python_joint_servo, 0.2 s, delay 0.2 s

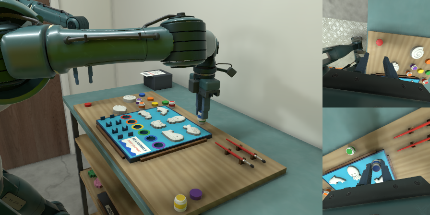R joints 93 29 -104 70 -83 79 55, 572 -190 96, 1 0 -100, -27 -96 0, 25. L joints 117 62 -122 127 95 -77 139, 356 249 134, 0 0 -100, 98 -21 0, 41. Torso joints 391. Base. Camera 3 -742 431, 55 75 -38, 81 -59 1
right.servo_j([1.628, 0.507, -1.817, 1.216, -1.454, 1.380, 0.966])
right.gripper.move(0.025)
left.servo_j([2.041, 1.084, -2.123, 2.222, 1.663, -1.341, 2.424])
left.gripper.move(0.041)
torso.move(0.391)
base.move(0.000, 0.000, 0.000)

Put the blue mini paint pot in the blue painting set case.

right.servo_j([1.670, 0.653, -1.835, 1.718, -1.522, 1.358, 1.324])
right.gripper.move(0.017)
left.servo_j([2.042, 1.084, -2.122, 2.222, 1.663, -1.341, 2.424])
